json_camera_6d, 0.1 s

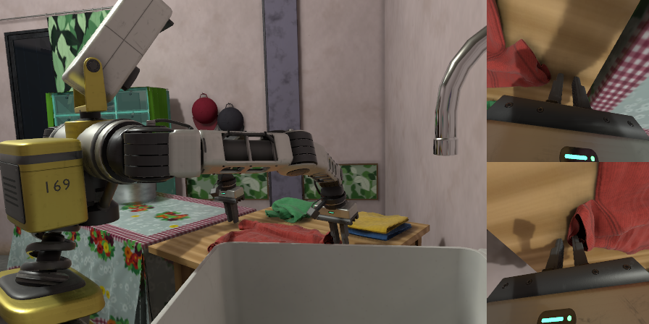R 283 229 1143, 23 92 31, -73 -5 68, 18. L -38 208 1443, 15 96 23, -74 -5 67, 18. Base. Camera 400, -5 -99 -12
{"right": {"position": [0.283, 0.229, 1.143], "rotation": [-0.641, 0.384, -0.665, -0.733, -0.049, 0.678], "gripper": 0.018}, "left": {"position": [-0.038, 0.208, 1.443], "rotation": [-0.659, 0.271, -0.701, -0.737, -0.047, 0.674], "gripper": 0.018}, "base": [0.000, 0.000, 0.000]}

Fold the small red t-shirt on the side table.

{"right": {"position": [0.284, 0.229, 1.142], "rotation": [-0.640, 0.385, -0.665, -0.733, -0.049, 0.678], "gripper": 0.018}, "left": {"position": [-0.039, 0.208, 1.444], "rotation": [-0.660, 0.271, -0.701, -0.737, -0.048, 0.675], "gripper": 0.018}, "base": [0.000, 0.000, 0.000]}
